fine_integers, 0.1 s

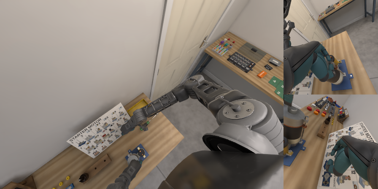R 340 -60 172, 0 0 -100, 34 94 0, 5, tips 17 32 107, 18 62 108, 6 43 74, -10 40 66. L 146 64 198, -7 -1 -100, -9 100 0, 5, tips 18 -33 105, 19 -61 107, 7 -44 71, -10 -42 62. Base. Camera 200 -46 1027, 28 -32 -90, -75 -66 0
34013,-5985,17231,-5468,-30899,-9,529,1716,3224,10673,1828,6190,10786,630,4316,7415,-996,4017,6608,14585,6408,19751,1401,-30717,118,479,1836,-3293,10543,1877,-6128,10704,661,-4415,7053,-1008,-4161,6246,0,0,0

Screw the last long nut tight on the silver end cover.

34014,-5986,17230,-5469,-30898,-9,539,1694,3135,10647,1834,6250,10770,628,4324,7383,-998,4017,6568,14587,6406,19757,1400,-30717,120,0,1936,-4093,10343,1977,-5129,10504,658,-4415,7064,-1006,-4159,6211,-5,-20,0
